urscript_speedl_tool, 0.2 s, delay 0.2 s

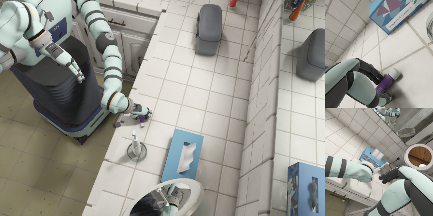R -268 663 472, 0 100 0, 82 0 -57, 81, tips 13 -10 103, 18 89 104, 3 90 105. L -48 957 450, -2 100 9, -99 0 -17, 30, tips 13 -18 104, 18 -60 105, 3 -61 105. Camera 970, 4 89 46, 100 -4 0

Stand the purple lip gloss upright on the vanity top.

speedl(in_tool([0.000, 0.000, 0.000, 0.00, 0.00, 0.00]), a=5) # right
rq_move(0) # right
set_thumb([0.000, 0.000, 0.000]) # right
set_index([0.000, 0.000, 0.000]) # right
set_middle([0.000, 0.000, 0.000]) # right
speedl(in_tool([0.000, 0.000, 0.000, 0.00, 0.00, 0.00]), a=5) # left
rq_move(200) # left
set_thumb([0.001, -0.010, 0.000]) # left
set_index([0.000, 0.012, 0.000]) # left
set_middle([0.000, 0.020, 0.000]) # left
